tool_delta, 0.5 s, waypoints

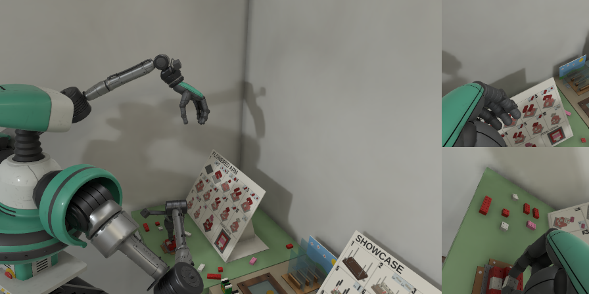R -163 819 1094, -1 100 3, -20 -3 98, 4, tips 15 34 124, 16 60 125, 7 45 63, -10 43 56, -22 42 51. L -79 379 1146, 5 94 -35, -91 -10 -40, 45, tips 15 -17 124, 21 -77 125, 4 -77 125, -13 -77 122, -28 -80 109. Base. Camera 878, 1 38 92, 100 -3 0

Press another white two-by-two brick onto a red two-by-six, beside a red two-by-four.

R515516507499501467496t501511497i501490497m500500500r500500500l501500500 L500500500500500500501t500500500i500500500m500500500l500500500
